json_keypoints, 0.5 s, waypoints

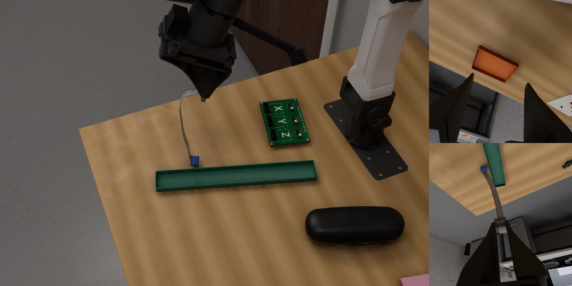R 362 -316 1029, 39 -12 -91, 30 96 0, 16. L 347 301 922, 35 -3 -94, -28 95 -13, 75. Camera 557 235 1610, -22 -60 -77, -93 37 -2
{"right": {"points": [315.0, -302.0, 1138.5, 357.0, -333.4, 1029.1, 367.7, -298.9, 1029.2]}, "left": {"points": [304.8, 304.2, 1034.5, 333.6, 346.0, 915.8, 360.5, 255.8, 928.6]}}

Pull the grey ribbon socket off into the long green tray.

{"right": {"points": [313.9, -296.9, 1164.2, 357.6, -325.9, 1055.5, 365.8, -301.0, 1055.3]}}
